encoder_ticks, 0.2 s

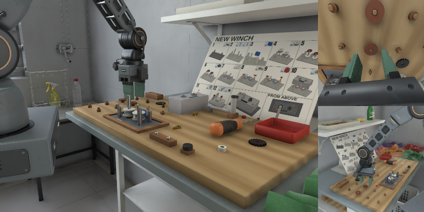R joints -30 26 112 0 42 85, 428 210 62, 0 0 -100, 82 57 0, 44. Torso joints 449. Camera 234 -589 219, 33 92 -24, 94 -34 0
1710,2349,3320,2047,2522,3012,44,449

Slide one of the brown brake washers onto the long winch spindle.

1709,2356,3319,2050,2514,3012,44,449
